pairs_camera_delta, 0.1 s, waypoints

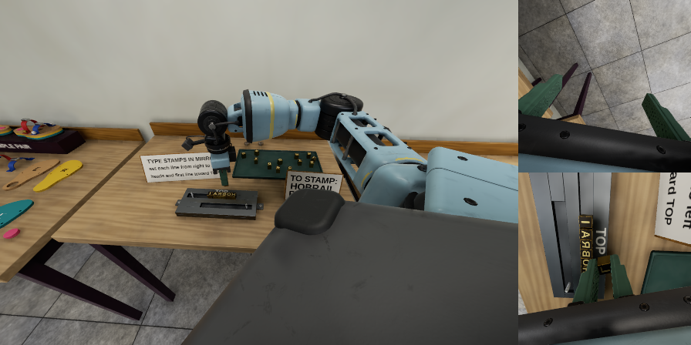R -114 22 565, -1 75 66, -22 -65 73, 17. L -417 194 9, 0 75 66, -61 52 -60, 110. Base. Head -52 41. Camera 466, 0 -75 -66

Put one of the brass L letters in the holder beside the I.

R: position x=-62 y=+18 z=-13 rotation rx=-0.1 ry=+10.6 rz=+9.4 grip=-17 | L: position x=+1 y=+0 z=+0 rotation rx=+0.3 ry=+0.1 rz=-0.1 | head pan=+0.1 tilt=+0.0
